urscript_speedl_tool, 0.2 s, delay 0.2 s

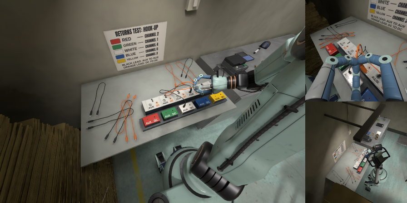R 219 424 362, -83 48 27, 52 50 69, 0, tips 0 -2 132, 10 7 133, -8 5 132. Base. Camera 1503, 0 85 53, 100 0 0

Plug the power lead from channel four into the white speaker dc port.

speedl(in_tool([-0.009, 0.008, 0.000, 0.01, 0.03, 0.07]), a=5)
rq_move(255)
set_thumb([0.000, 0.000, 0.000])
set_index([0.000, 0.000, 0.000])
set_middle([0.000, 0.000, 0.000])
set_base([0.000, 0.000, 0.00])
